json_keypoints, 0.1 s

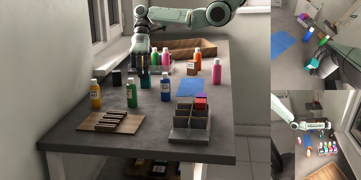R 614 -49 69, 0 0 -100, 3 100 0, 46, tips 19 23 149, 31 88 150, 8 89 150, -13 48 80. Base. Camera 393 1310 482, 18 -92 -34, -98 -17 -6
{"arm": {"points": [614.4, -49.1, 188.9, 613.1, -81.6, 68.8, 615.3, -15.6, 69.1], "thumb": [19.5, 23.4, 148.9], "index": [30.7, 88.5, 149.7], "middle": [8.2, 88.6, 149.8], "ring": [-13.3, 48.4, 79.5]}, "base": [0.0, 0.0, 0.000]}

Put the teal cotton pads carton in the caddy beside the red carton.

{"arm": {"points": [614.0, -49.0, 188.7, 612.8, -81.3, 68.6, 615.1, -16.0, 68.8], "thumb": [19.5, 24.4, 148.9], "middle": [8.2, 88.0, 149.7], "ring": [-13.3, 48.4, 79.6]}}
